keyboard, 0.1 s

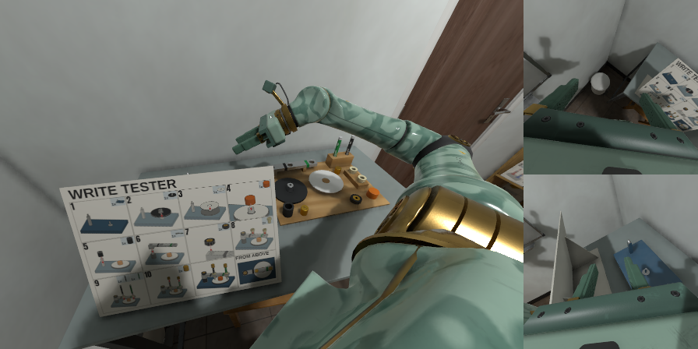R -59 242 406, -87 48 -3, 3 12 99, 48. L -464 94 -158, -39 73 56, 78 -5 62, 110. Base. Head -43 41. Camera 503, 0 65 76, 100 0 0

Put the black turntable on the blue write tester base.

R> d12 f12 w7 k1 e4 l2
